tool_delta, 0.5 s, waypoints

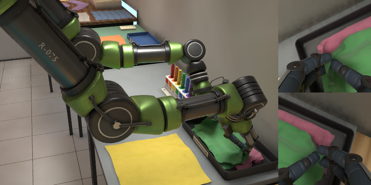R 315 570 759, 46 88 14, 66 -24 -71, 0, tips 0 -16 143, 12 -4 144, -12 -3 145. L 262 571 945, 46 88 14, -17 24 -96, 0, tips 0 17 143, 12 3 145, -12 2 145. Base. Camera 634, 0 46 89, 100 0 0

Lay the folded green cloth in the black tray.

R507504528501498499500t500507497i500496498m500495498 L507495528500499500500t500493497i500506497m500506497 B500501500
